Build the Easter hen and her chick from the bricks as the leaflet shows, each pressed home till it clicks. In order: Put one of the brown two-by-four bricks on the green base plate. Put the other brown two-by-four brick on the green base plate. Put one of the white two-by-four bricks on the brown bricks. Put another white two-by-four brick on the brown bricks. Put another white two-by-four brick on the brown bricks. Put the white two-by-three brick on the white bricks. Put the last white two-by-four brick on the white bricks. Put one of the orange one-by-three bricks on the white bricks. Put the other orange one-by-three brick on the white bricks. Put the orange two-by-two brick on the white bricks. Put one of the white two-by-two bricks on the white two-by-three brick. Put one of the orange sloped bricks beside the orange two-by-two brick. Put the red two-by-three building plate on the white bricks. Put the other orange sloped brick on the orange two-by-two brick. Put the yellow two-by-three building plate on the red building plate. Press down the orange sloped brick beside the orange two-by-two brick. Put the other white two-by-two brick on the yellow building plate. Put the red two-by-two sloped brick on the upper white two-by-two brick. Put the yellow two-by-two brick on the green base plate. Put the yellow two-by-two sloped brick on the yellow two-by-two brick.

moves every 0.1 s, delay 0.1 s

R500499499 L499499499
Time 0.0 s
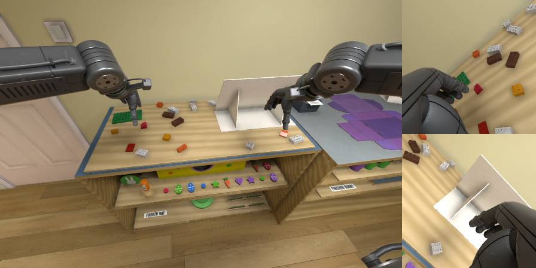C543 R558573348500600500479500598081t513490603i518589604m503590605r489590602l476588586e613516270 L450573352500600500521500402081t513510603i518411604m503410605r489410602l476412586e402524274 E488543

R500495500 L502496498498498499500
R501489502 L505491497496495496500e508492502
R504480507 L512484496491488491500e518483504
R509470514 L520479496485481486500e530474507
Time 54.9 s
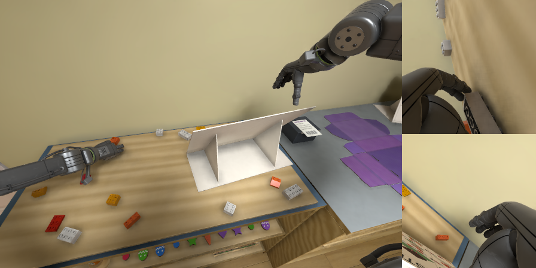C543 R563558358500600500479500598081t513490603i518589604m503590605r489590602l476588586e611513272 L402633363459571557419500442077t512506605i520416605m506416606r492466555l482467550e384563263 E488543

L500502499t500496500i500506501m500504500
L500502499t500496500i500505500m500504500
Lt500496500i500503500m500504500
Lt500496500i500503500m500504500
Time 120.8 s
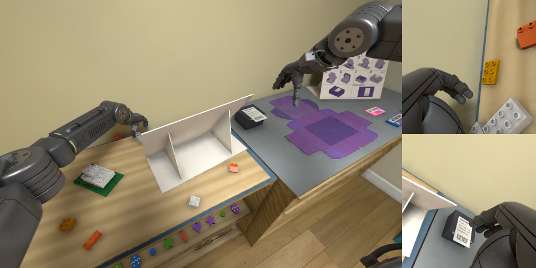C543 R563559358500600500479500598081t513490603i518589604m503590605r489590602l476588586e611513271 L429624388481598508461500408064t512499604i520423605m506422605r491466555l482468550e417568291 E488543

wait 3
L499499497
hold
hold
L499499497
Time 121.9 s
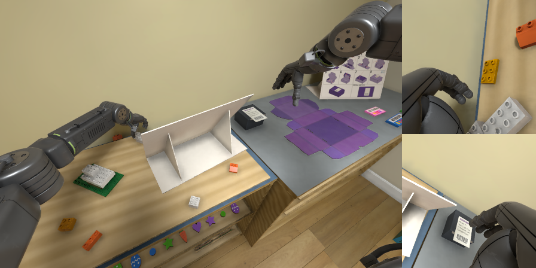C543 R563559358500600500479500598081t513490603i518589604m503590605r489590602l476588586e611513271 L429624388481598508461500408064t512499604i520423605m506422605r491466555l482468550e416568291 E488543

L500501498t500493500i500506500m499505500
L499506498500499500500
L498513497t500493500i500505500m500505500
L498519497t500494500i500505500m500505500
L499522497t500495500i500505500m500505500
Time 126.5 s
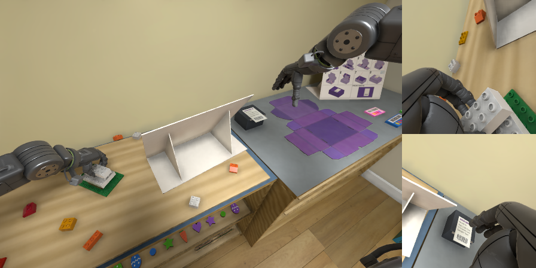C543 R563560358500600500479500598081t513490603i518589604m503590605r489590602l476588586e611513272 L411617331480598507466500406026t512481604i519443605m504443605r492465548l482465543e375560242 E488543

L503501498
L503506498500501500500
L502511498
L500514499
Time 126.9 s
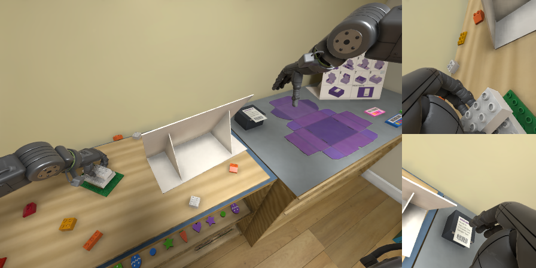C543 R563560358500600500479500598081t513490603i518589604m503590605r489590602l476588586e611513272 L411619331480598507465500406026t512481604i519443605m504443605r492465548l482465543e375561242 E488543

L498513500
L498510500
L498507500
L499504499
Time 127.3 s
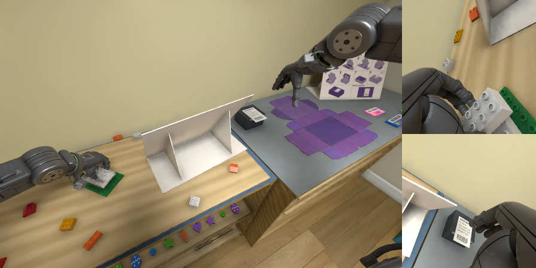C543 R563560358500600500479500598081t513490603i518589604m503590605r489590602l476588586e611513272 L411623331481598507465500406026t512481604i519443605m504443605r492465548l482465543e375562243 E488543

hold
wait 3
L500502499
L500504499
L500506499500500499500
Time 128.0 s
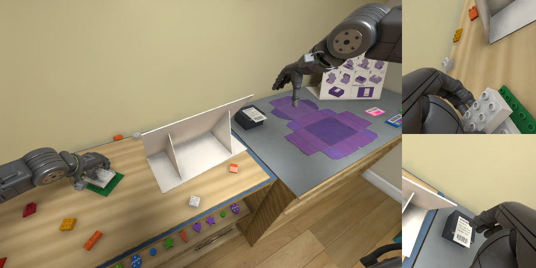C543 R563560358500600500479500598081t513490603i518589604m503590605r489590602l476588586e611513272 L411623331480598507465500406026t512481604i519443605m504443605r492465548l482465543e375562243 E488543

L500507499
L500509499
L500510499
L499510499
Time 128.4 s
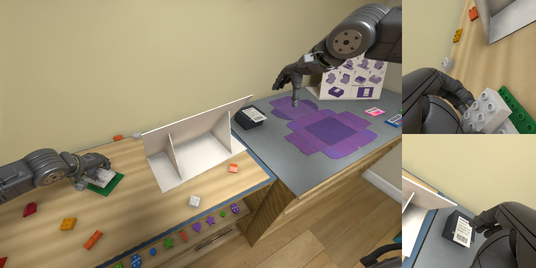C543 R563560358500600500479500598081t513490603i518589604m503590605r489590602l476588586e610513273 L411624332481598507465500406026t511481604i519443605m504443605r492465548l482465543e375563244 E488543

L499509499
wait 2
L500505499t502477493i499511497m500510496r500499499
L500502499500500500500t501492499i500504499m500504499r500499500
L500501499t500501500i500499500m500499500r500501500
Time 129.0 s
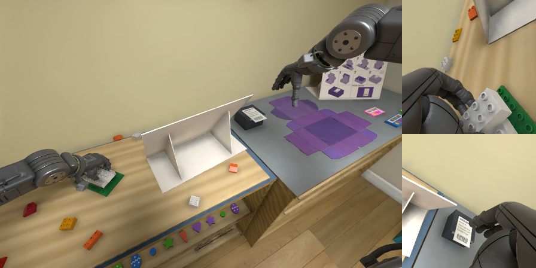C543 R563560358500600500479500598081t513490603i518589604m503590605r489590602l476588586e610513273 L411625332481598507465500406027t511482604i519443605m504443605r492465547l482465543e375563244 E488543

L500500499t500501500m500499500r500501500
Lt500501500i500498500m500498500
L500497499t500501500i500497500m500498500
L500492499t501505500i500494500m500494500r500500501l500500501
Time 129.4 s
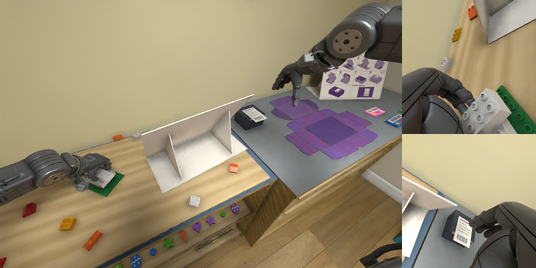C543 R563559358500600500479500598081t513490603i518589604m503590605r489590602l476588586e611513272 L411625331481598507465500406032t510484604i519440605m504440605r492466547l482465543e375563243 E488543

L500485497t502509500i500489500m501489500r500500503l500501503
L502479488499500498500r500499504
L504476477498501494500t501504500i501494500r500501505l501501504
L507478460496502490500r500501504l500500502
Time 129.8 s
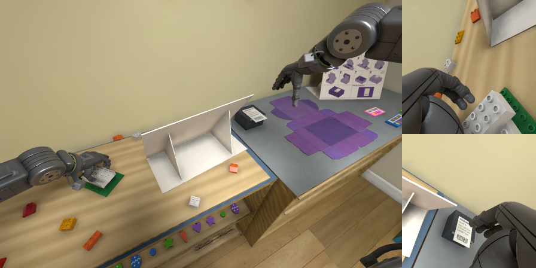C543 R563560358500600500479500598081t513490603i518589604m503590605r489590602l476588586e611513272 L412619328483598507465500406050t512492604i519430605m505430605r492466552l482466547e374561240 E488543

L509482445495503487500
L511490433493504484500r500500502l500500501
L512496427492505482500l501501502
L513503425491505481500l501501502
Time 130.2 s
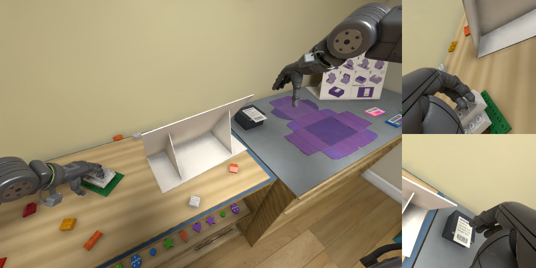C543 R563559358500600500479500598081t513490603i518589604m503590605r489590602l476588586e611513272 L415615310498600501462500408051t512493604i520429605m505430605r492466555l482467549e372558223 E488543

L513509426491505482500
L512514433492504484500e508493447
Re500502501 L511518443493503486500e508496457
L508519459495502490500
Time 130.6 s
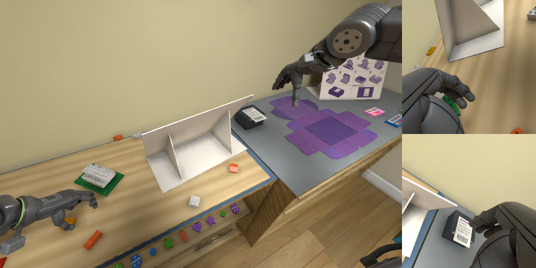C543 R563559358500600500479500598081t513490603i518589604m503590605r489590602l476588586e611513273 L419619288516598493457500410051t512493604i520429605m505430605r492466555l482467550e374555205 E488543

L505518474497501493500
L502513487
L501507494
hold
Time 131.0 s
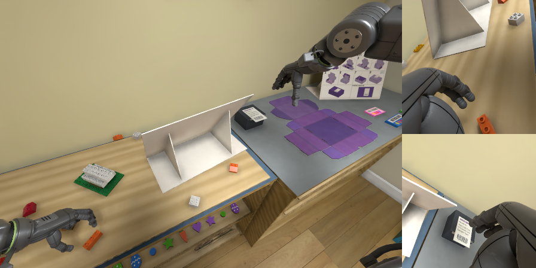C543 R563559358500600500479500598081t513490603i518589604m503590605r489590602l476588586e611514273 L421623282522597490457500410051t512493604i520429605m505430605r492466555l482467550e375555201 E488543

hold
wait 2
Lt500504501i498495501m500509498
Lt500510501i495488501m499527483
Lt501515499i495485499m500531467
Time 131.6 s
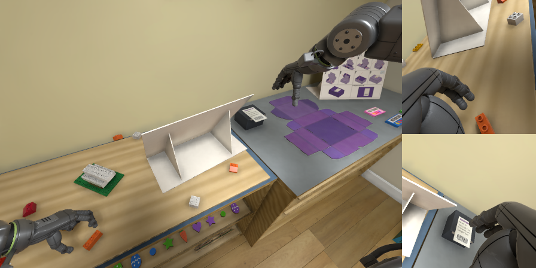C543 R563559358500600500479500598081t513490603i518589604m503590605r489590602l476588586e611514273 L421623282522597490457500410052t512497605i518422606m504442600r492466555l482467550e375555201 E488543

Lt501513498i495489497m501521464
Lt500508498i497494498m501508476
hold
Lm500500496
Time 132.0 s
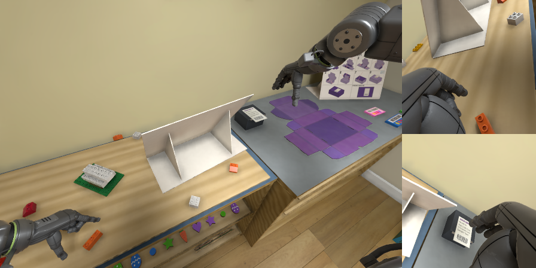C543 R563559358500600500479500598081t513490603i518589604m503590605r489590602l476588586e611514273 L421623282522597490457500410059t513510603i513412604m505464564r492466555l482467550e375555201 E488543

Lt500501500
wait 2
L501504500t500490501i500505501
L502509502i500511501
L502516502t500492501i500508501
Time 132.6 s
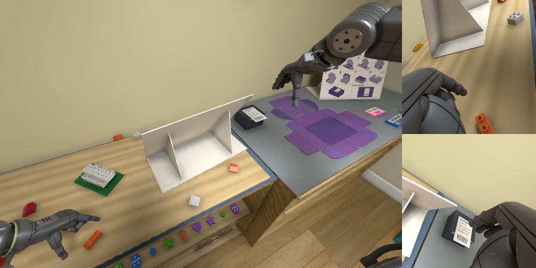C543 R563559358500600500479500598081t513490603i518589604m503590605r489590602l476588586e611514273 L421624282522597490457500410050t513503604i513417605m505463562r492466555l482467550e375556202 E488543

L502520502t500494500i500506500
L501521500t500495501i500504501
L501520500t500486501i500514501m500500499r500500499l500500499
L501516499t500497500i500504500m500501500r499500500l500500501
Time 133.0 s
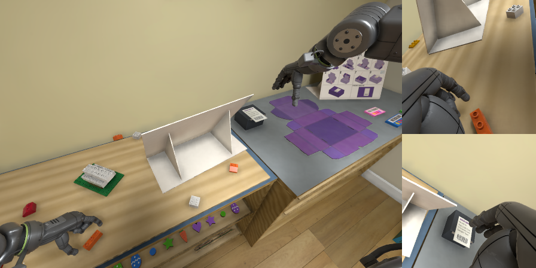C543 R563559358500600500479500598081t513490603i518589604m503590605r489590602l476588586e611514272 L421631283522597490457500410038t513495605i513426606m505463562r492466555l482467550e374557205 E488543

L501511499t500488499i500512499m500500499r500500499l500500499
L500506499t500505499i500495499m500500501r500500501l500500501
L500503499
Lt500508500i500492500
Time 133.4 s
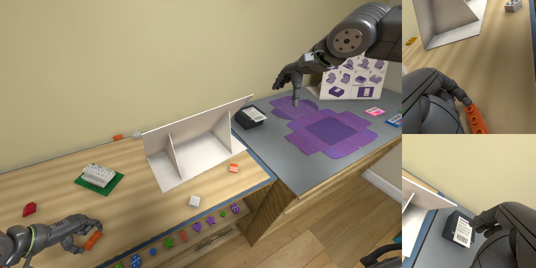C543 R563559358500600500479500598081t513490603i518589604m503590605r489590602l476588586e611514273 L422634283522597490457500410035t513494604i513428605m505463562r492466555l482467550e374557207 E488543

Lt500503500i500497500
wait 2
L500501499t500497500i500503500
L500502499t500495500i500505500
Lt500495500i500505500
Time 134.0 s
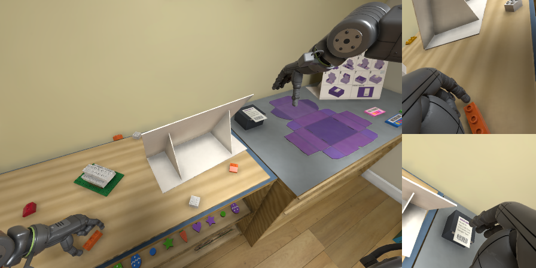C543 R563559358500600500479500598081t513490603i518589604m503590605r489590602l476588586e611514273 L421634283522597490457500410036t513494604i513428605m505463563r492466556l482467550e374557207 E488543

Lt500496500i500505500
Lt500497500i500505500
Lt500496500i500505500
L501495500t500501500i500502500
